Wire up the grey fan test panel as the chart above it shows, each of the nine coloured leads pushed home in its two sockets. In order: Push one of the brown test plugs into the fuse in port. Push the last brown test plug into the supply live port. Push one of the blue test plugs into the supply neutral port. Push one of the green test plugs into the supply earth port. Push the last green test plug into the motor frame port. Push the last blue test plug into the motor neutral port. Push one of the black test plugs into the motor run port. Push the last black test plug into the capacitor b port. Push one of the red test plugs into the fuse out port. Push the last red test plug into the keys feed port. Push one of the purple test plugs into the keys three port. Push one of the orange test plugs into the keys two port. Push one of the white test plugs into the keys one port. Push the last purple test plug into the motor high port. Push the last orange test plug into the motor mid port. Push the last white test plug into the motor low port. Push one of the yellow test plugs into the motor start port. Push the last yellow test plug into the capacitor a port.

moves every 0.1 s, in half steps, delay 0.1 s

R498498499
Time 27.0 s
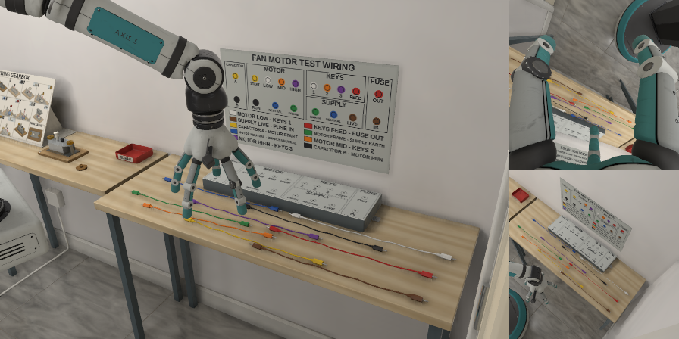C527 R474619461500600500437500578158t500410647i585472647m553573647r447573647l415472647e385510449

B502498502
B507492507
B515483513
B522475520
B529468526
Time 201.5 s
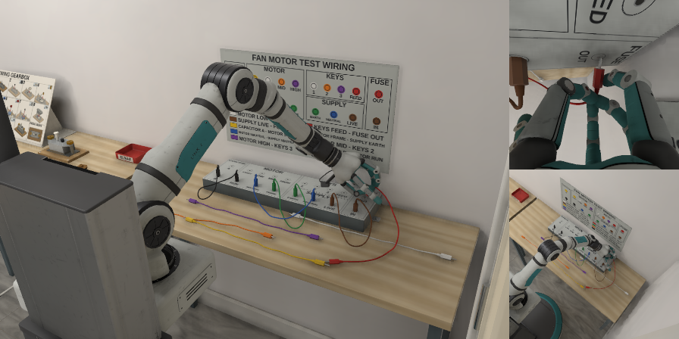C527 R583677558580559488559427535000t500495633i529490647m504504634r494505634l390464631e481577504

hold
hold
hold
R496498499
R493498500
R493498500
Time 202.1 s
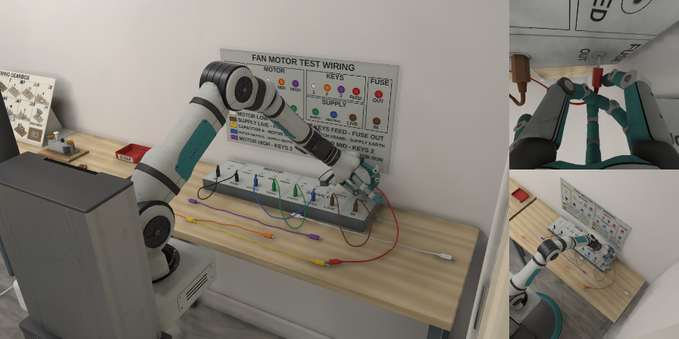C527 R582677558580559488559427535000t500495633i529490647m504504634r494505634l390464631e481576504

hold
R498500499
R499502497
hold
hold
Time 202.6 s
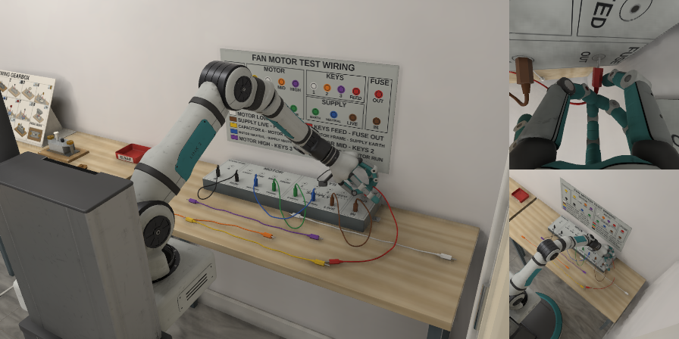C527 R581677558580559488559427535000t500495633i529490647m504504634r494505634l390464631e481577504

hold
R495498504
R492498509
R490496510
R490496510
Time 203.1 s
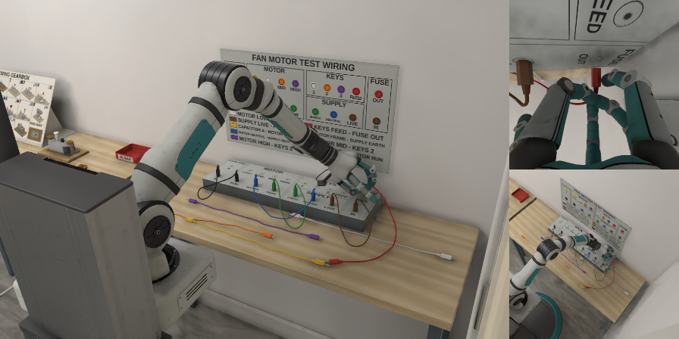C527 R580677560580559488559427535000t500495633i529490647m504504634r494505634l390464631e480577505

R490498510
R492500509
R493504503
R497508498
R499514497
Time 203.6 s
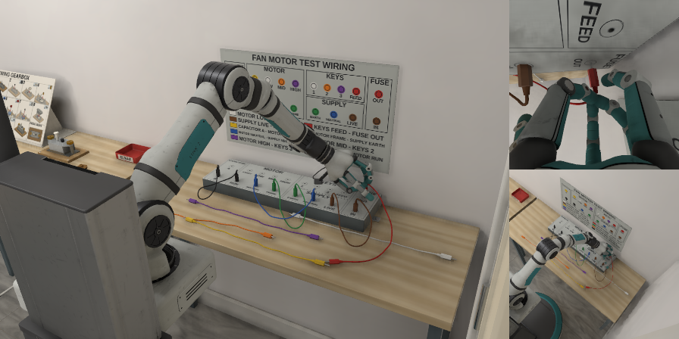C527 R578677562580559488559427535000t500495633i529490647m504504634r494505634l390464631e479577506

R501518496
R499518494
R499518494
R499520497
R501522496
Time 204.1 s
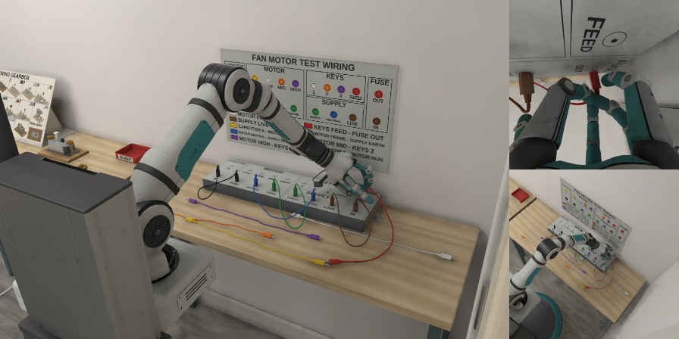C527 R578679562580559488559427534000t500495633i529490647m504505634r494506634l390464631e480579507

R499522494
R499524494
R501524496
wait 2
R499524494
R497526493
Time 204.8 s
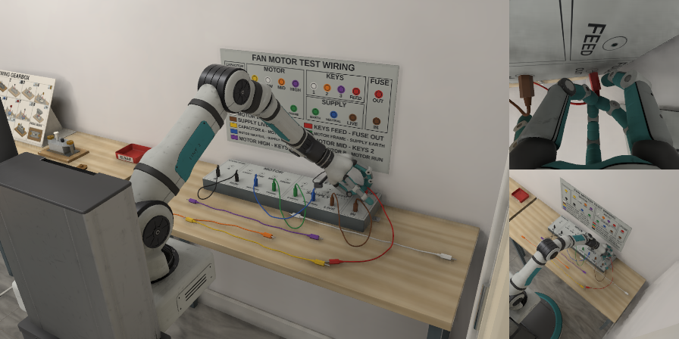C527 R578680562580559488559426534000t500496633i529490647m504506633r493506634l390464631e480579507

R497528493
R501522496
hold
hold
R501514496t500495500i567478494m501502499r502501499l498499499
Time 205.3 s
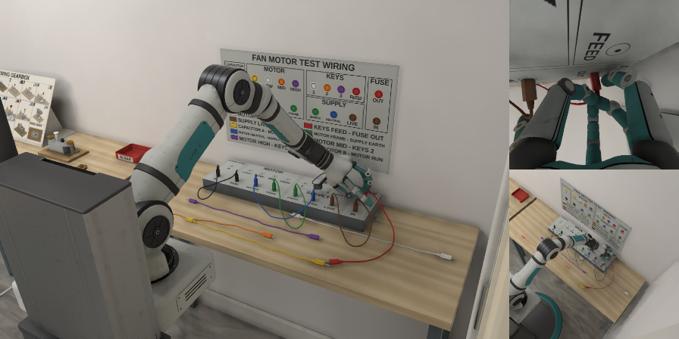C527 R578681562580559488559426534000t500496633i529490647m504506633r493506634l390464631e480579507

R501504496t500490500i578475487m504505499r500505498
R499498497t500484500i573474478m506509498r497509498
R497500498t500487499i561469472m505508498r496507498
R490504500497498505500t500496500i550470471m502504500r497503500l499500500
R487494498494498508500t500502501i533474468m500500501
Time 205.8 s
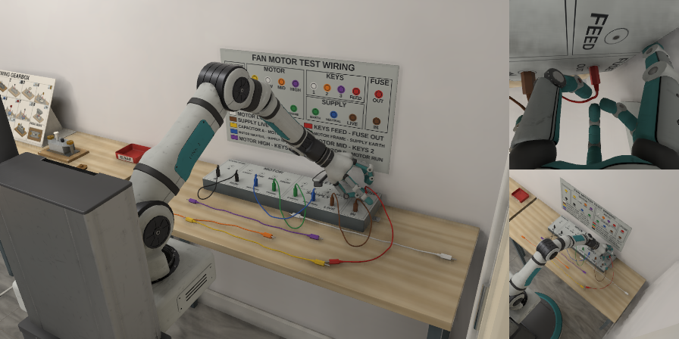C527 R578678561580560488560426532020t500480632i595482644m510514631r491514632l387463629e480577506

R478478504498496521500i533473465
R469462506501496534500i529475466
R473448501502496543500i517485473
R481440499505496547500i501498499
R487456494503494541500i495505507
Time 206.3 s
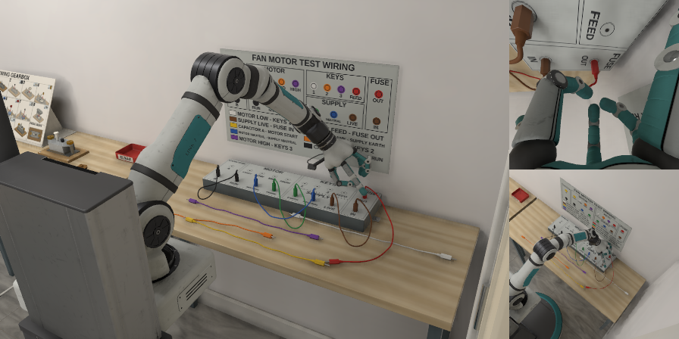C527 R571668562556583492580449532017t500483633i617457623m510513632r490513632l387463629e477569499

R491482484500490532500i495506507
R492498466496482534500i496505505
R488504446493472542500i497503504
R487506431493464542500
R481508422492456533500
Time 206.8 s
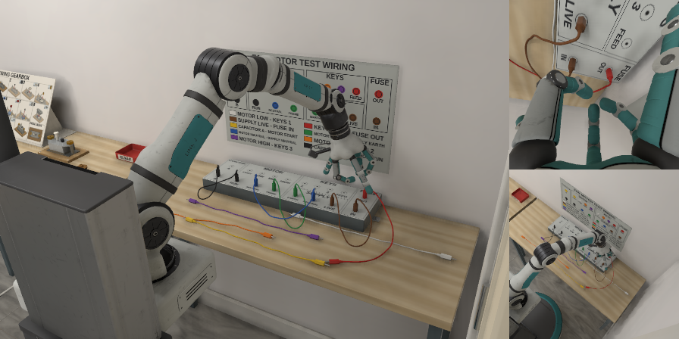C527 R568668552529596496583477550017t500483633i614463628m510513632r490513632l387463629e481566491

R478508415492450526500
R475510413492446519500
R476512411492446516500
R476512411493446514500
R476512411495444514500
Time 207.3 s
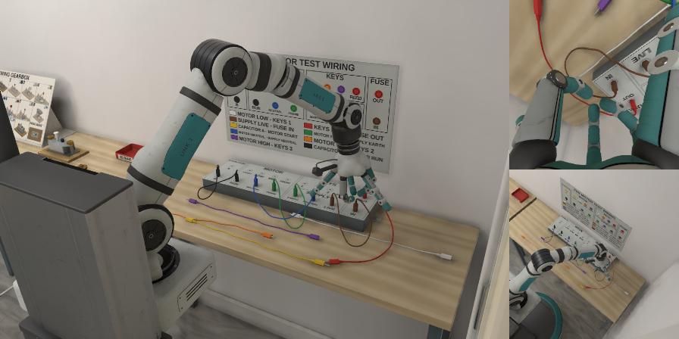C527 R561672526512599499547495588017t500483633i613464629m510513632r490513632l387463629e480559479

R474510410495444514500
R475514413495446514500
R475522415498450513500
R479540425500460510500
R481558439500474507500
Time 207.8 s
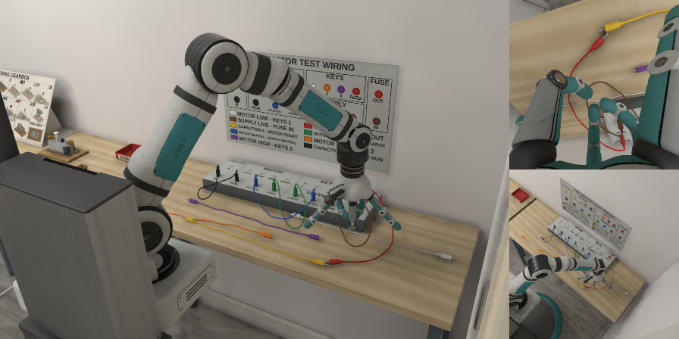C527 R555678506501600501507499600017t500483633i613464629m510513632r490513632l387463629e480555470

R488560458499486502500
R492550473
R495530487
hold
hold
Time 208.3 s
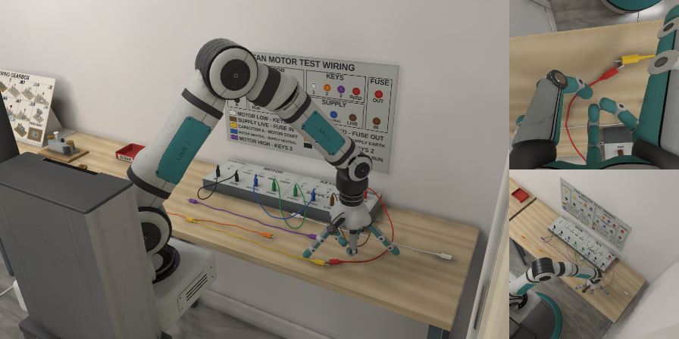C527 R553689499500600501501499600017t500483633i613464629m510513632r490513632l387463629e484557469

hold
R498498499
hold
R497498501
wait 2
R498522499
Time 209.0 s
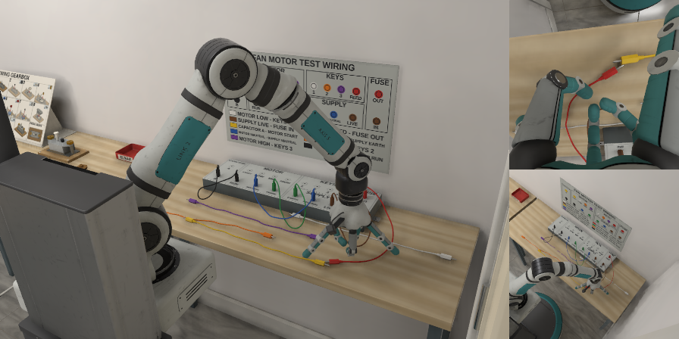C527 R553689499501600500501500600017t500483633i613464629m510513632r490513632l387463629e484557470

R499546497500498500500
R499550497499496502500
R499540497500496500500
R498528499
R497518498
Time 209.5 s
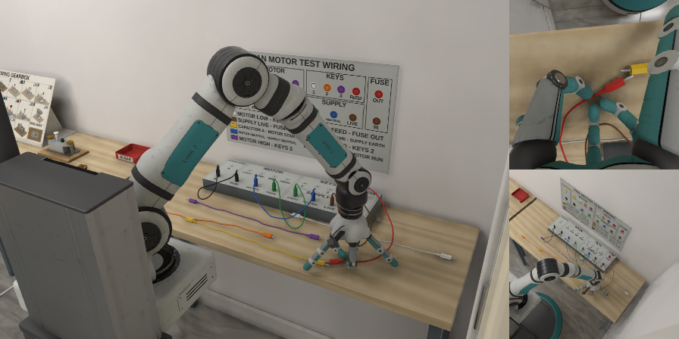C527 R553700499500600500499500600017t500483633i613464629m510513632r490513632l387463629e489563472

R498508499
hold
hold
Rt500503500m498497500r502498500
Rt500505500m497496500r503497500
Rr503496500
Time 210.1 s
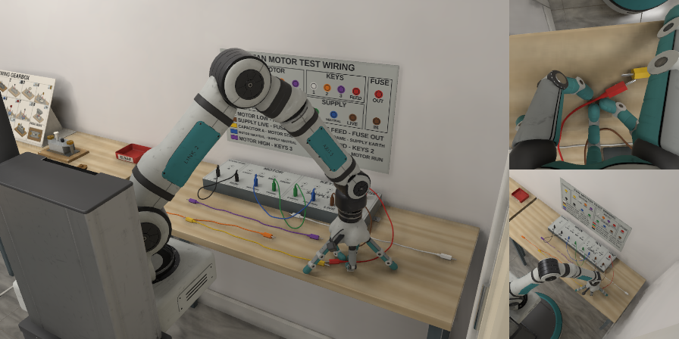C527 R553701499500600500499500600012t500486632i613464629m508511632r491512632l387463629e490563472

Rt500505500m497496500r503496500
Rt500504500m497496500r503496500
Rt500504500r503496500
Rt500505500m496496501r503496500
Rt500505500m496496502r504495501
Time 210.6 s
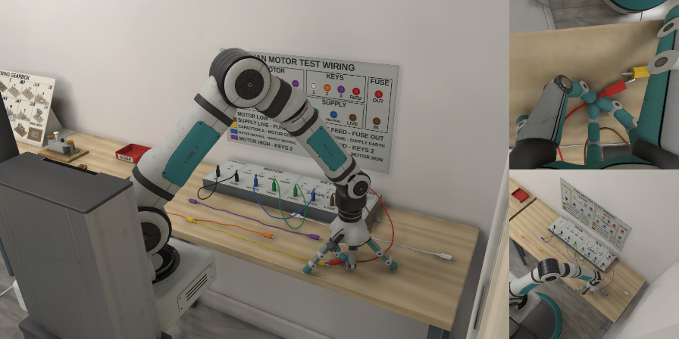C527 R553701499500600500499500600002t500492633i613464629m506507633r494508633l387463629e490563472

Rt500501499m495495501r505495501
Rm498499498r506494499
Rt500507495i499500501m495496495r505495495
Rt500514489i497501503m491492490r508491490l503501503
Rt500519483i494502505m488487485r511487484l506502505
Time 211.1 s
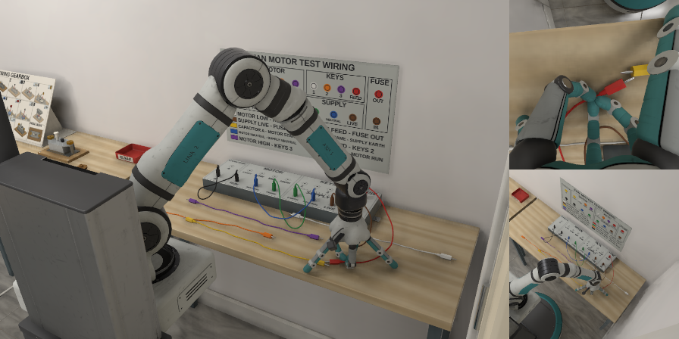C527 R553701500501600500499500600000t500492634i612464630m506505634r495505635l388464630e490563472

Rt500520482i492502506m487485484r512485483l507502506
R498500496i494502505l506502505
R498494496t500518483i494502505l506502505
R499480497i494502505l506502505
R501462498i494502505l506502505
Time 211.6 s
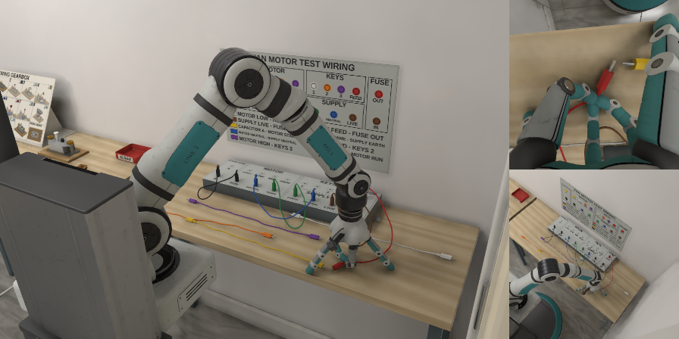C527 R553699499500600500499500600000t500495633i603467638m505503633r495504634l397467638e489562472

R506446499i495501504
R508436498i497500502
R508446498i499500500
hold
R500494500i500501500
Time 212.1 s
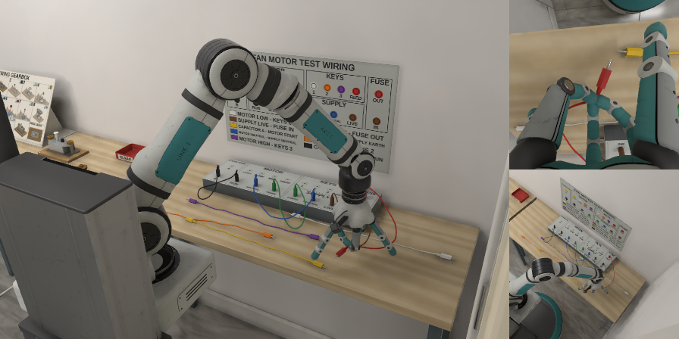C527 R555687499501600500499500600000t500495633i598468641m505504634r495504634l400468640e484557469

Ri496501502
Ri495502503
hold
Ri496501502
Ri495501502l495498496
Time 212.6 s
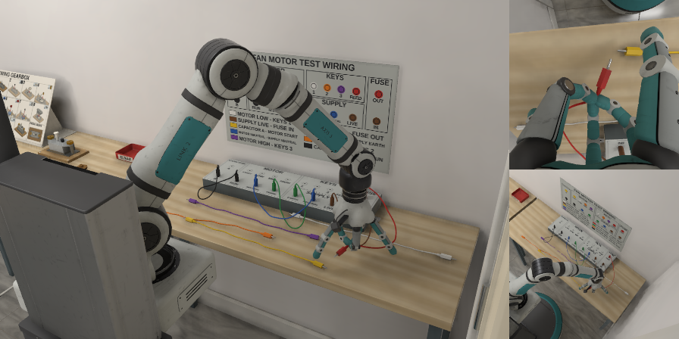C527 R555687499500600500499500600000t500495633i594470643m505504634r495504634l400468640e484557469

hold
Ri484505507l495498495
Ri484505506l495498495
Ri484506506l495498495
Ri483506504l493498494
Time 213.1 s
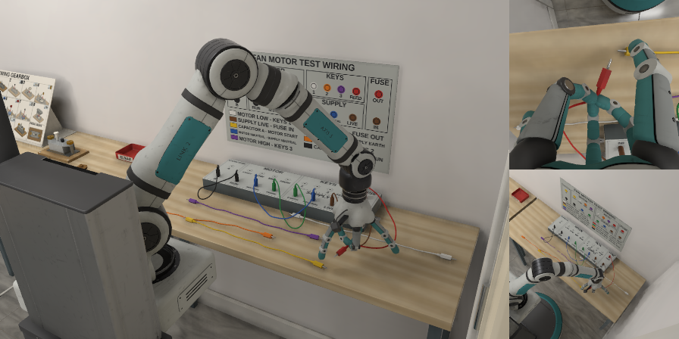C527 R555687499500600500499500600000t500495633i576475650m505504634r495504634l393465634e484557469

Ri483506503
Ri483505502
Ri483505501
Ri484505500
Ri485505500
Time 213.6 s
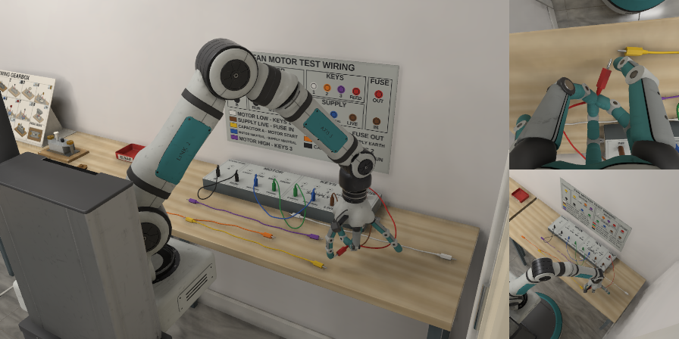C527 R555687499500600500499500600000t500495633i550483654m505504634r495504634l389464630e484557469

Ri487504500
Ri488504499
Ri488504499
Ri488504498
Ri489504498
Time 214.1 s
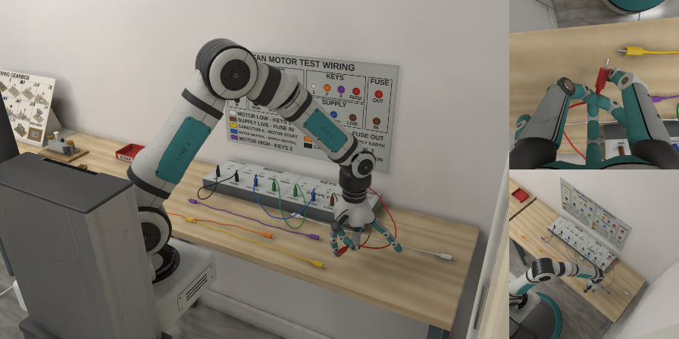C527 R555687499500600500499500600000t500495633i532490653m505504634r495504634l389464630e484557469

Ri489504498
Ri489503498
Ri489503498
Ri489503497
Ri487503495
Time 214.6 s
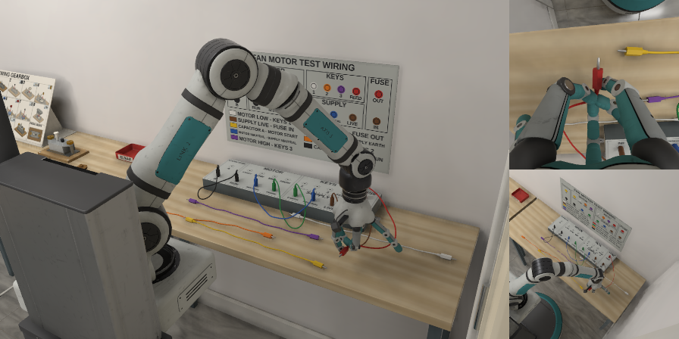C527 R555687499500600500499500600000t500495633i515496649m505504634r495504634l389464630e484557469

Ri486503494
R501492503500504500500i486502492
R500480510500512500500i486502492
R502466526501524496500i485502492
R504452544500538493500i486501492
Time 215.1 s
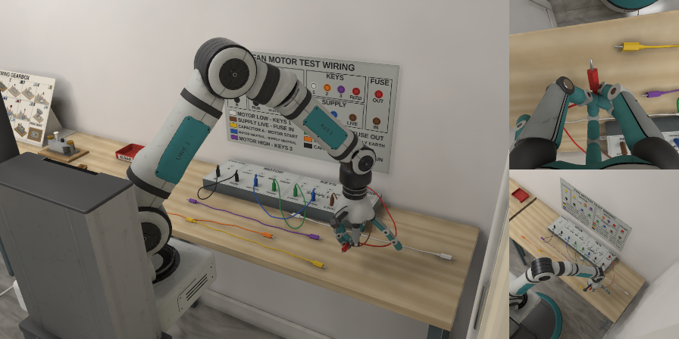C527 R555683502502600500508500600000t500496632i509497646m505504634r495505634l389464630e482556470

R505448557500546486500
R505454567501548477500i486502492
R505466571503546471500
R506474569504544466500i486503492
R507478568505542467500i493502496
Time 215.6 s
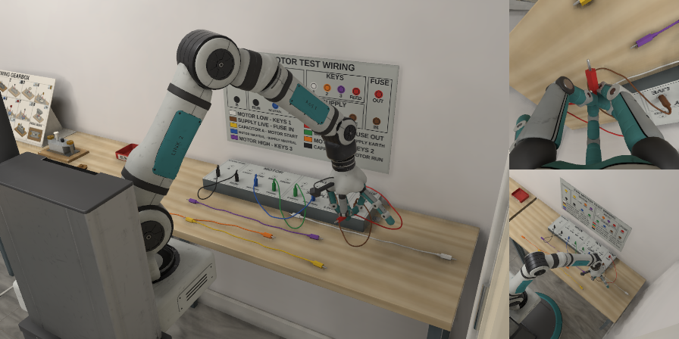C527 R558673520523597497548491587000t500496632i509496647m506504634r495505634l388464630e474553475

R505480567508540467500i495502497
R505480564511540466500i494503496
R505480564514538466500i490504494
R507480565514536466500i487505492
R507482568516536465500i486505491
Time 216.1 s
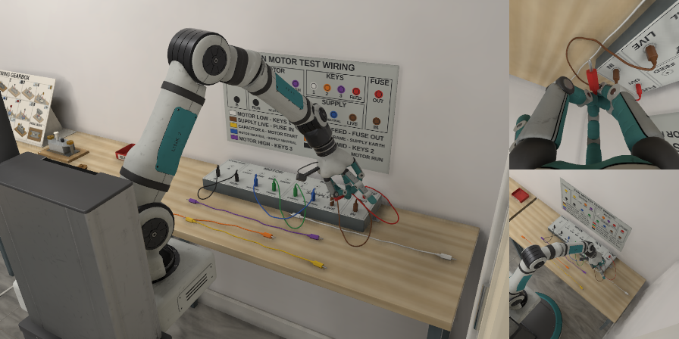C527 R560667538550586493569465563000t500496632i509497647m506504634r495505634l388464630e470555483

R509482572519536462500
R515486578520532460500i487504492
R521494587517524461500i492502495
R526508586512516465500i495501497
R526530571508510471500i496501498
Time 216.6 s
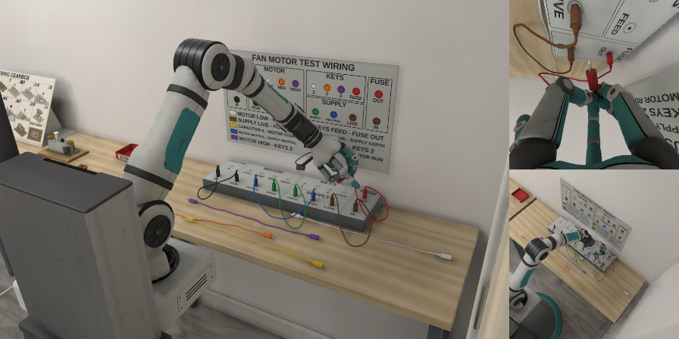C527 R566665560574566489565434538000t500496632i510497647m506504634r495505634l388464630e471565499

R525544549505506479500
R519546522i496501498
R511534505
R505516496501498498500
hold
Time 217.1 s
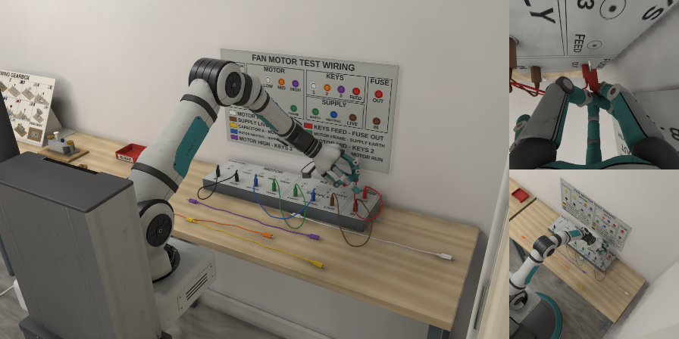C527 R570675567580559488559427535000t500496632i510497648m506504634r495505634l388464630e475575508

hold
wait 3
R501498496
hold
hold
hold
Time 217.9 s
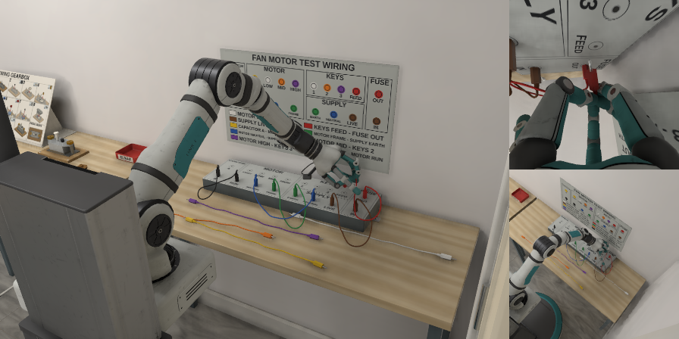C527 R570675567580559488559427535000t500496632i510497648m506504634r495505634l388464630e475575507

Ri507498501
hold
Ri507498500
Ri507498500
Ri507497500
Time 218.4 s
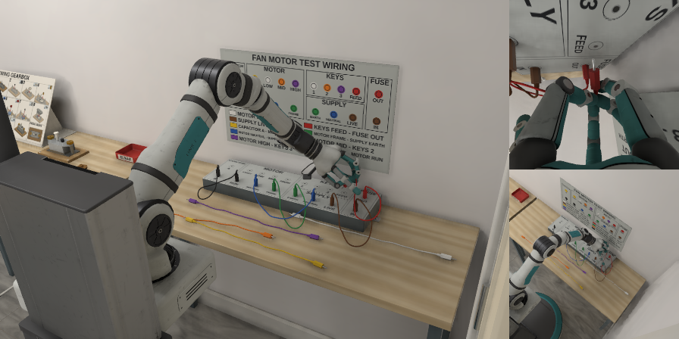C527 R570675567580559488559427535000t500496632i518495648m506504634r495505635l388464630e475575507

Ri507497500
Ri507497499
Ri507498499
hold
hold
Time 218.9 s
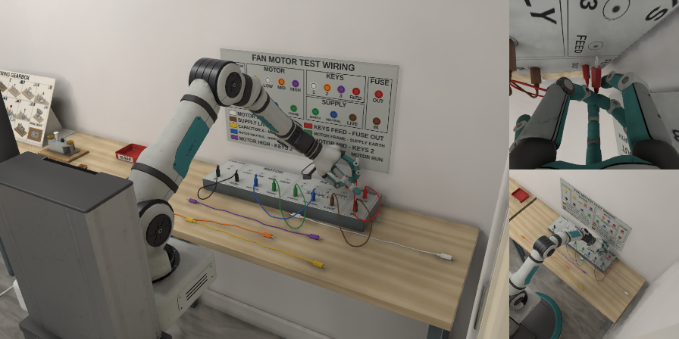C527 R570675567580559488559427535000t500495633i527491647m506504634r495505634l388464630e475575507

hold
hold
R494504498
R488510499
R490510500
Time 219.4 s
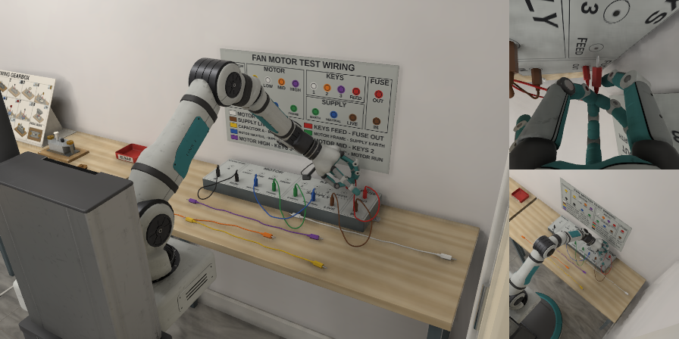C527 R569676567580559488559427535000t500495633i529491647m506504634r495505634l388464630e474575508

R498508499
R501506498
hold
R499500497
hold
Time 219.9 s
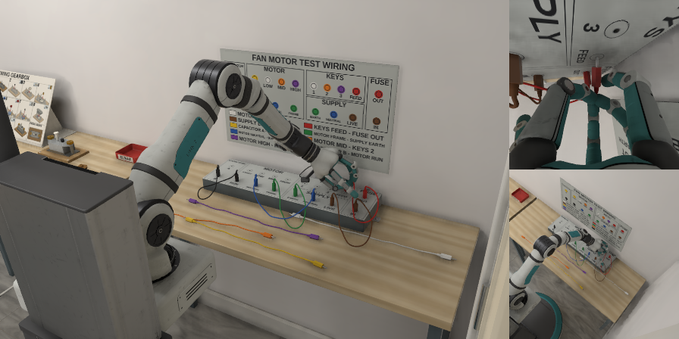C527 R569677567580559488559427535000t500495633i529491647m506504634r495505634l388464630e475576508

hold
hold
hold
hold
R493498503
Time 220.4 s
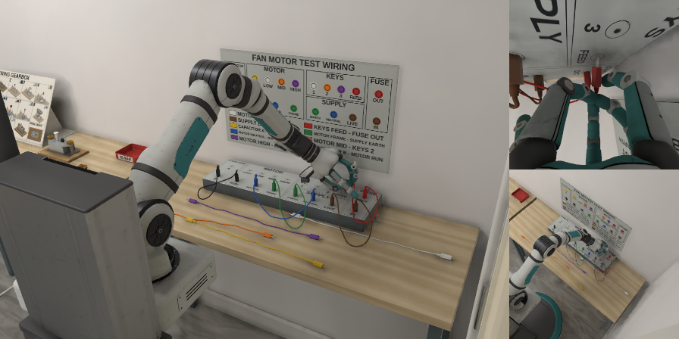C527 R569677567580559488559427535000t500495633i529491647m506504634r495505634l388464630e475576508

R488496507
R484494509
R484496509
R484498509
R486498507
